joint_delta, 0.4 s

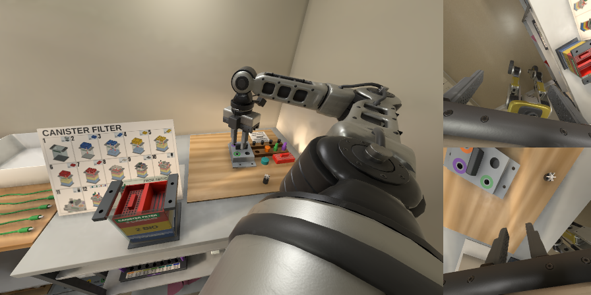R joints 99 101 -92 119 93 -97 113, 291 -449 196, 0 1 -100, -100 9 0, 30. L joints 148 40 -115 101 134 -98 54, 362 178 417, 0 0 -100, 0 -100 0, 110. Torso joints 470. Base. Head -54 38. Camera 91 -70 506, 46 -64 -61, -81 -59 0

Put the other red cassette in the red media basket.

R512615443400447538445500 L499500499502499502501500 T501 B500500500 E500500
